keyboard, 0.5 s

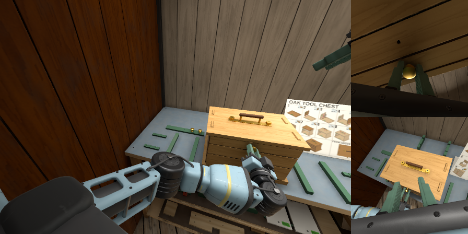R 401 68 387, -21 72 66, 95 0 30, 34. L 322 411 424, 25 0 97, -80 -55 21, 24. Base. Head 30 31. Camera 599, 0 51 86, 100 0 0

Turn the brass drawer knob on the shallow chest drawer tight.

L> a1 f1 j1 z18
